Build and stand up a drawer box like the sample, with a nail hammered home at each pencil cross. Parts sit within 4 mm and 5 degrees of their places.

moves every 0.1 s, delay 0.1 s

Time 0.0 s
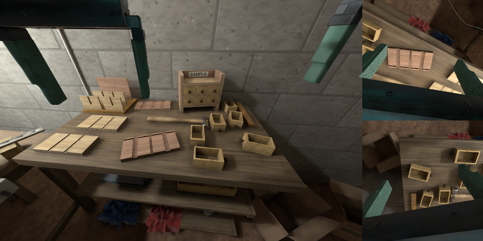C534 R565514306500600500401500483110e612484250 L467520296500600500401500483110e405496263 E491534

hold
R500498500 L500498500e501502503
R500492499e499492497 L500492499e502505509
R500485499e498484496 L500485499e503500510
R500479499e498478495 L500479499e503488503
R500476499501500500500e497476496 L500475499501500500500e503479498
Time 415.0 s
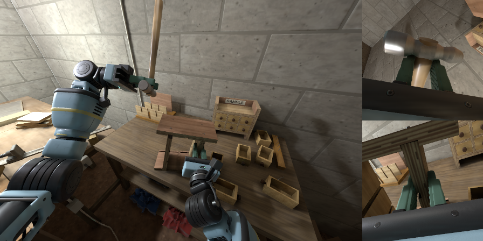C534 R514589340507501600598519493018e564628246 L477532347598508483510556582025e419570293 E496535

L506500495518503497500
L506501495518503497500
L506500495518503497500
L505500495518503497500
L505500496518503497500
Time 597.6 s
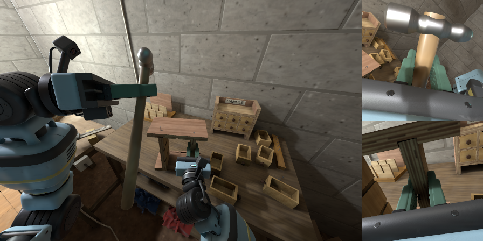C534 R509589342507499600600501493018e564626253 L485523311596503527526465410024e415594280 E496535

L503511503517494501500
L504510503517494502500e478508486
L504508502515495502500e445490484
L502507501512496501500e429473483
L501507502509497501500e441470485
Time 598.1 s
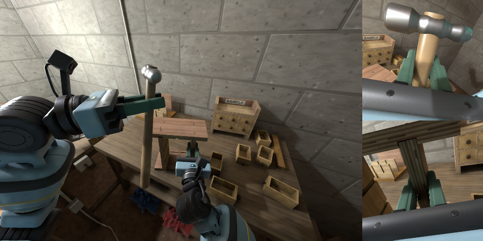C534 R509589342507499600600501493018e564626253 L487528312593497536536493407024e396593273 E496535

L501506502508497501500e460475488
L501503501505498500500e477484493
hold
L499499500500500500500
hold
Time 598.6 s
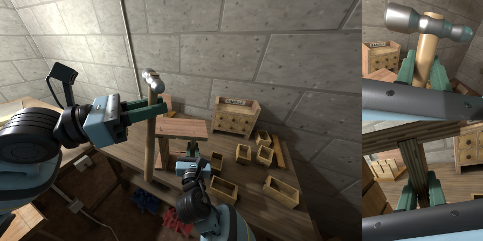C534 R509589342507499600600501493018e564626253 L487530312592494539539500408024e385586269 E496535

L500499501500500500508
hold
hold
hold
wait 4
L500500500501500500510
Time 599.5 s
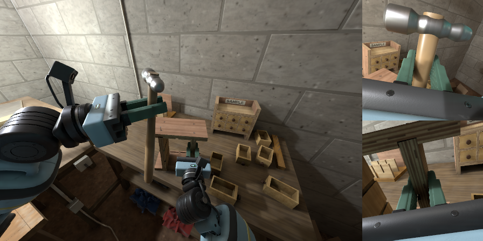C534 R509589342507499600600501493018e564626253 L487530312592494539539500408024e385586269 E496535

L500500500501500500505
L500501500
hold
hold
hold
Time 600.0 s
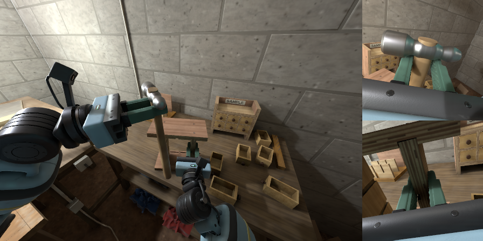C534 R508589342507499600600501493018e564626253 L487530312592494539539501408029e385586269 E496535

L500500500499500501500
L500500500499500503500
L500500500498500505500
hold
hold
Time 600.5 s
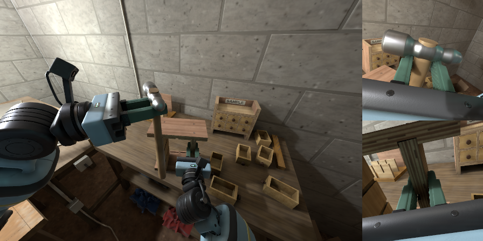C534 R508589342507499600600501493018e564626253 L487531312592500539539500408029e384583270 E496535

hold
L500499500501500500471
hold
hold
hold
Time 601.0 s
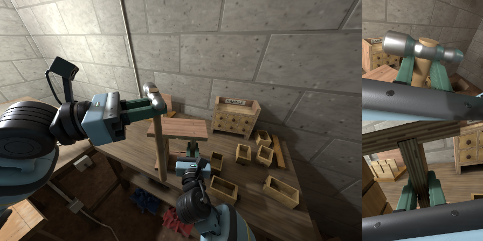C534 R509589342507499600600501493018e564626253 L487531312592500539539501408025e384583270 E496535

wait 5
L501499500
hold
hold
L499500501496501500500
L498501503492502500500
L497502505489503500500
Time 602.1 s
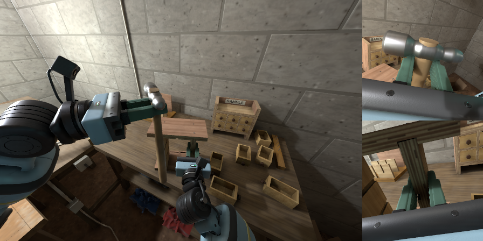C534 R509589342507499600600501493018e564626253 L487531313593502537537495407025e384582271 E496535

L497503506486505500500
L497503507484506500500
L496503507483505499500
L496503507483505499500
L496503507483506500500
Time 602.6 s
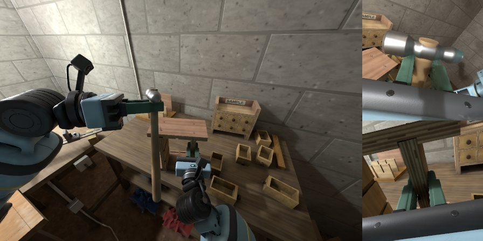C534 R509589342507499600600501493018e564626253 L485533317596511525527464411025e385580273 E496535

L496503507483506500500
L496503507483505500500
L496503507483505500500
L496502507483506500500
L496502507482506500500
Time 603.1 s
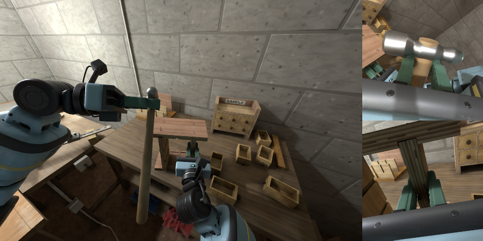C534 R509589342507499600600501493018e564626253 L483535320598517511519439423025e388578276 E496535

L496502507483505500500
L496502507483505500500
L496502507483505500500
L496502507483505500500e505495505
L496502506482506499500e505495505
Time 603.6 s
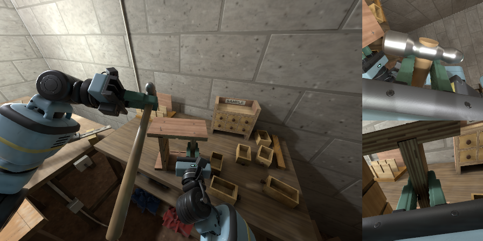C534 R508589342507499600600501493018e564626253 L481537324598518495512417446025e391576279 E496535

L496502507482506499500
L496502507483505500500
L496501507483505500500
L495501507482505500500
L495502507482506500500
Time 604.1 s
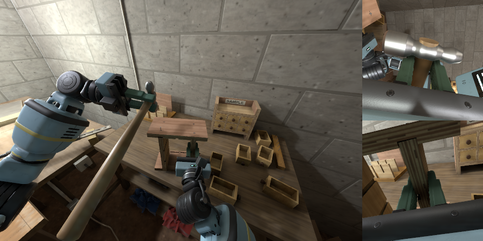C534 R508589342507499600600501493018e564626253 L478538327597513480508403475025e395574282 E496535

L496501507483506500500
L496501507483505500500
L496502507484505500500e505496504
L496509506487504500500
L496516505490503500500
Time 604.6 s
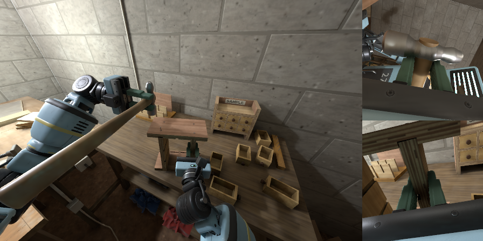C534 R508589342507499600600501493018e564626253 L476540331594505467506400504025e399573285 E496535

L498520502494501500500
L499518501
L500511500
L500503500
hold
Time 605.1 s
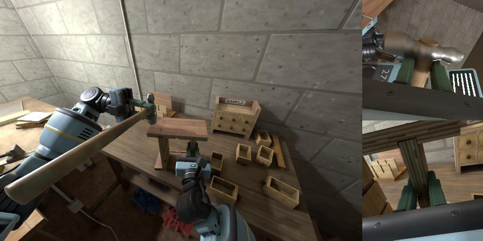C534 R509589342507499600600501493018e564626253 L475548331594503466506401509025e400577284 E496535

hold
L500470499e500483507
L500456498499501500500e501475510
L498520499e498509495
L495601502e497549477
L496550501e498526488
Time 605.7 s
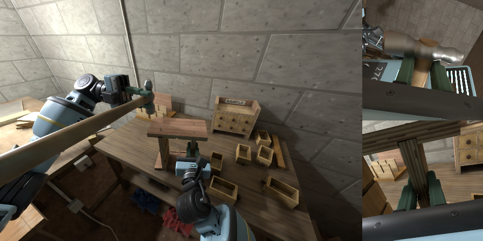C534 R508589343507499600600502493018e563626253 L474551331594504466507401509025e399581282 E496534

L503430499e502465516
L506446501
L499545499e499521489
L495577502e498539482
L498476501e501489506
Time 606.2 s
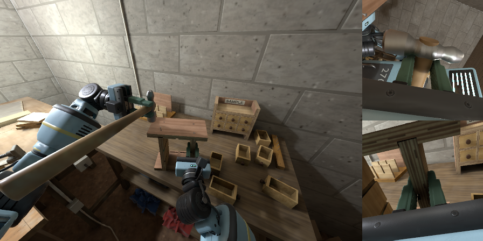C534 R508589343507499600600502493018e563626253 L474559331594502465506401510025e399583281 E496534

L506426500e502460519
L503497499e499498500
L496585501e498541480
L496525501e499514494
L503421500e503459519
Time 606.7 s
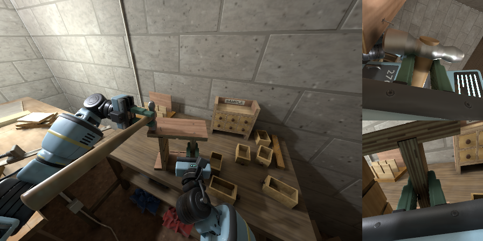C534 R509589343508499600600501492018e564626253 L474559331594500465503400509026e399581282 E496535

L505461501e501478510
L498568500e498532484
L495566502e498535485
L500452500e501478510
L506434501
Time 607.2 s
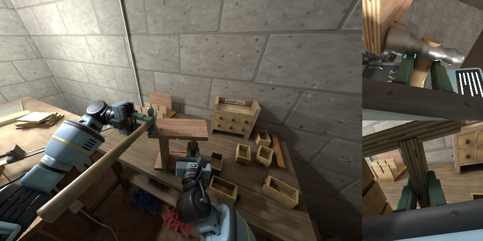C534 R509589342507499600600500493018e564626253 L474556331594501465505401510025e400578284 E496534

L501521499
L496585501e497540481
L497503501e498500499
L504422500e502458518
L504478500e500488505
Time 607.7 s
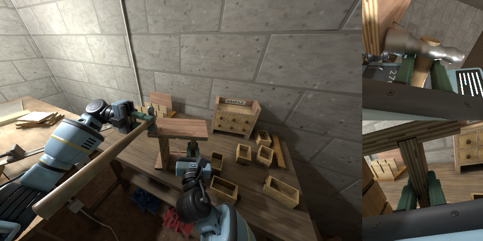C534 R509589342508499600600500492018e564626253 L475549331594502465506401510025e400574285 E496535

L498581500e497538482
L495547501e498526489
L501430500e503466515
L505446501e501470513
L500550499e498522489
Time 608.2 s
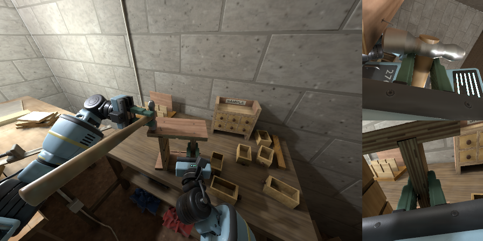C534 R509589342507499600600501493018e564626253 L475540331594502465505400508025e400573285 E496535

L495584501e503546482
L496502500e507509499
L504463502e505484510
L505468501
hold
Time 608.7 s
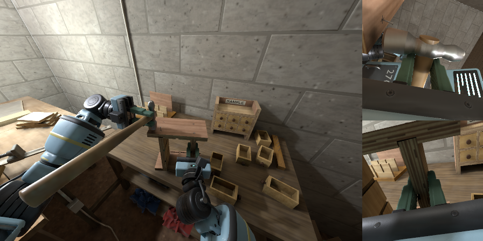C534 R508589342507499600600501493018e563626253 L474550331594503465506401509025e401579283 E496535

hold
L499498500
hold
hold
hold
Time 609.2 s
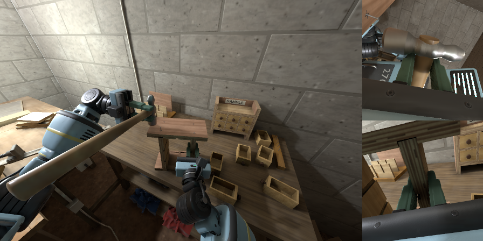C534 R508589342507499600600501493018e564626253 L475549331594503465507401510025e401579284 E496535

hold
L500507503502500498500
L499515507504500497500
L499518508503500496500
L500514507503500497500
L501508504
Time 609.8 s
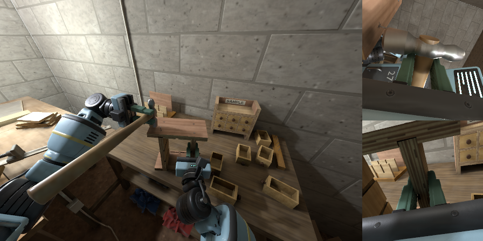C534 R508589342507499600600501493018e564626253 L474555334594500465502400505025e404582283 E496535

hold
hold
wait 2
L499500500
hold
hold
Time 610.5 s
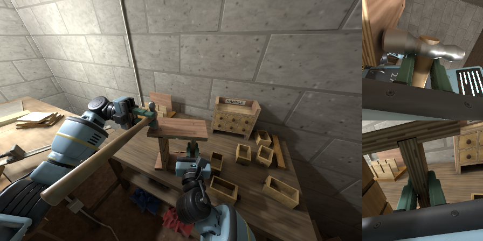C534 R508589342507499600600501493018e564626253 L474557334594500465502400504025e404582283 E496535

hold
L500500500
L500501500
L500502500
L500502499500500499500
L500502499
L500502500
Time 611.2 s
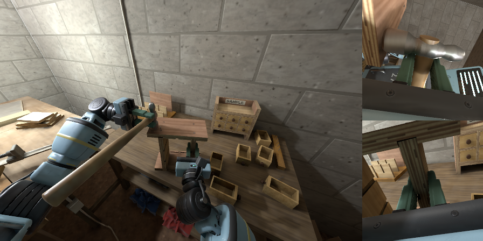C534 R508589342507499600600501493018e564626253 L474558334594500466501400503025e404583283 E496535

L501503500
L501504500
L500504500
L500505501
L500506501
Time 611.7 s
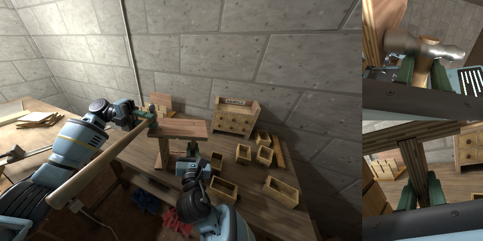C534 R508589342507499600600501493018e564626253 L474558334594500465500400502025e404584283 E496535

L500506501
L500507501
L500508501
L501508502
L501508502
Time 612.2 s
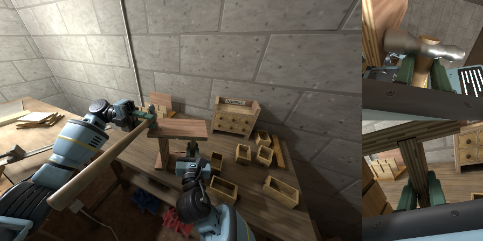C534 R508589343507499600600501493018e564626253 L474559334594499465500400502025e405584283 E496535

hold
hold
hold
L500509501
L500510502
L501511502
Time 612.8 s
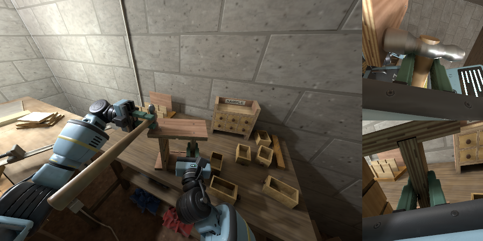C534 R508589343507499600600501493018e564626253 L474559334594499465500400502025e405584283 E496535

L501512502
hold
L501513502
L501514502
hold
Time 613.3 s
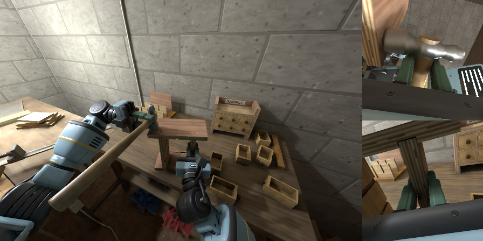C534 R509589343508499600600501492018e563626254 L474559334594498465498400501025e405585283 E496535

L501514503
hold
hold
L502515504496499505500
L503516505495499506500
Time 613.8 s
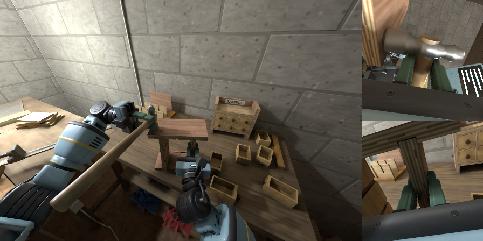C534 R509589343508499600600501492018e563626254 L474560335594498465498400502025e405585283 E496535

L503511505496499506500
L503504505e497494502
L503495504e497491504
L503486503e499489505
L502480502
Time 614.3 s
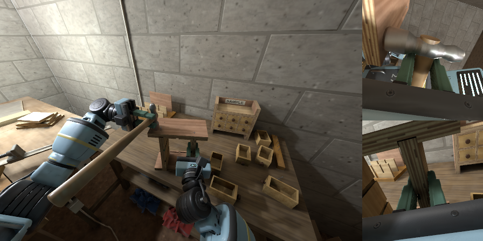C534 R508589342508499600600501492018e563626253 L475557335594502466504400506025e404581284 E496535

L501478500
L501487499
hold
L500499500
hold
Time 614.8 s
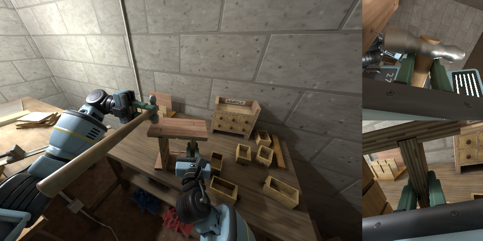C534 R508589342507499600600501493018e564626253 L475551335594502466504400505025e404579285 E496535

L501498500
L504495497500501499500
L508492494501501497500
L510490492502501497500
L509491493502501497500
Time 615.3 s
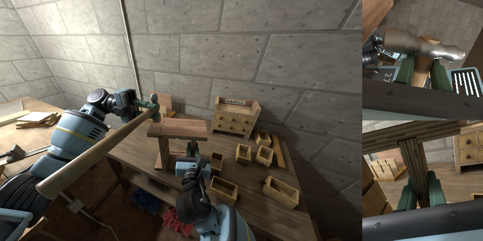C534 R508589342507499600600501493018e564626253 L478548333594500465501400504025e406579285 E496535

L505494496501500498500
hold
L500499499
hold
L500501500
L500507500
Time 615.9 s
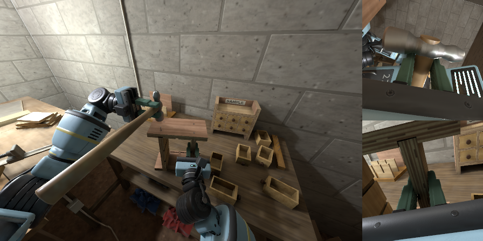C534 R508589342507499600600501493018e564626253 L480547332594499465500400502025e406580285 E496535

L500514499499500500500
L500515499
L499512499
L499506499
hold
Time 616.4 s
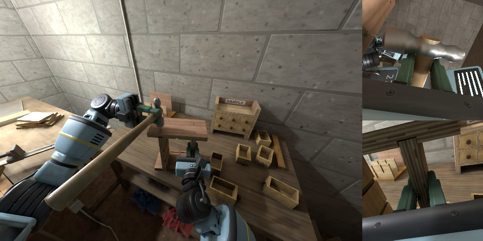C534 R508589342507499600600501493018e564626253 L480553332594499465500400503025e406584284 E496535

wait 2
L501501500
L501502500
L500502500e497499500
L500502500
L500502500
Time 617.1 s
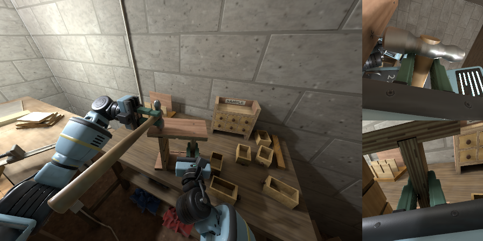C534 R508589342507499600600501493018e564626253 L480554332594499465500400503025e405583283 E496535

L500502500
L500504500
L500505501
L500506501
L500507501
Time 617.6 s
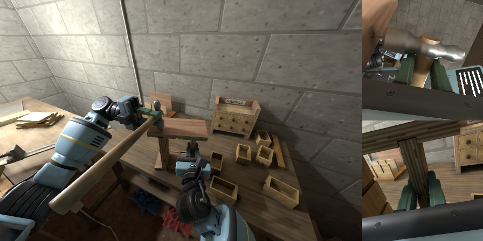C534 R509589343507499600600501493018e564626253 L480554332594498465498400502025e406584283 E496535

L500508501
L501510501
L501511501
R500500501 L500500501500500500500
hold
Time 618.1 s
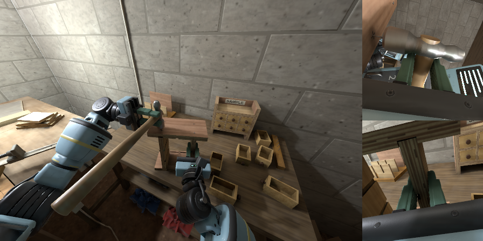C534 R509589343507499600600502493018e564626253 L480554332594497465497400500025e406584284 E496535

hold
hold
hold
hold
L500503501498500501500
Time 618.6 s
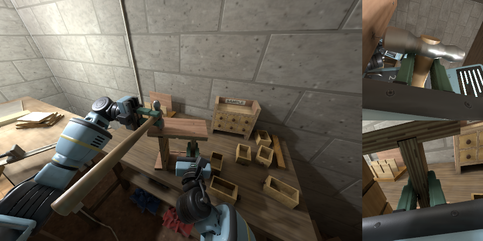C534 R509589342507499600600501493018e564626253 L480554332594497465497400501025e406584283 E496535

L500505501497500502500
L501507501497499502500
L501509501
L500510501498500502500
L500511502
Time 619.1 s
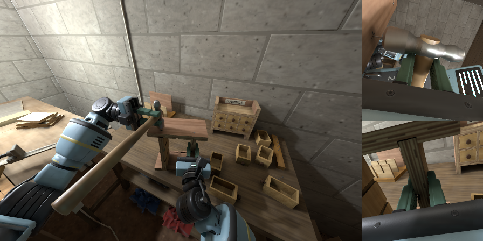C534 R509589343507499600600501493018e564626254 L480554332594497466497400501025e406585283 E496535

hold
hold
hold
L501502502
L501495501496500504500
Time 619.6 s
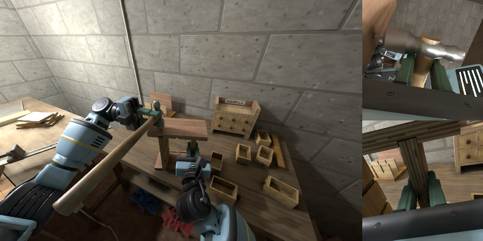C534 R509589343507499600600501493018e564626253 L480554332594497466498400502025e406584284 E496535

L503495496495500506500
L505499490495500508500
L505507489496500507500e491498497
L503512493497500505500
L500517497
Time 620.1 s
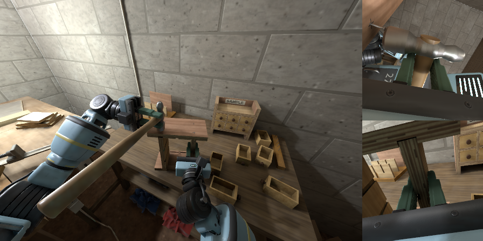C534 R508589343507499600600501493018e564626254 L482554328594505466508401508025e403583283 E496535

L500521500
L499520503496500503500
hold
L500515506
hold
